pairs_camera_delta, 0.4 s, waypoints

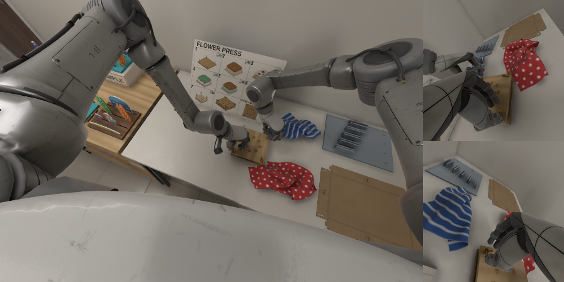R 261 -33 773, -1 46 89, 74 60 -31, 20, tips 16 32 135, 25 69 136, 7 68 135, -11 44 71. L 108 29 736, 1 48 88, -97 21 -10, 20, tips 16 -32 134, 25 -68 136, 7 -68 135, -11 -43 72. Base. Camera 736, 0 -47 -88

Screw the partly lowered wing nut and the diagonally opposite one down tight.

R: position x=+0 y=+1 z=+2 rotation rx=+0.0 ry=-15.9 rz=-31.7 grip=-1 thumb thumb_x=+0 thumb_y=+0 thumb_z=+0 index index_x=+0 index_y=+0 index_z=-1 middle middle_x=+0 middle_y=+0 middle_z=+0 ring ring_x=+0 ring_y=+0 ring_z=+0 | L: position x=-7 y=+2 z=+4 rotation rx=+0.6 ry=-17.2 rz=-30.8 grip=+1 thumb thumb_x=+0 thumb_y=+0 thumb_z=+0 index index_x=+0 index_y=-1 index_z=+0 middle middle_x=+0 middle_y=+0 middle_z=+0 ring ring_x=+0 ring_y=+0 ring_z=+0 | base forward=+0 left=+0 turn_left=+0.1
